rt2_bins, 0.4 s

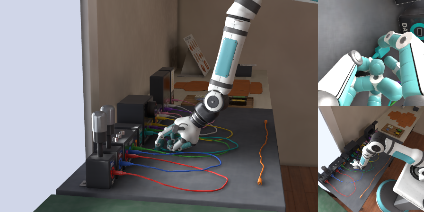R 691 115 2, 67 -8 -74, 12 -97 21, 28, tips 0 14 124, 31 -10 147, 19 27 147, 16 -11 102, 22 8 79. Base. Camera 407 1730 519, 18 -96 -21, -98 -19 0

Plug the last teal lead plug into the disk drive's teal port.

0 128 128 126 128 128 128 199 128 128 128 120 130 128 124 121 129 128 128 128 128 128 128 128 128 128
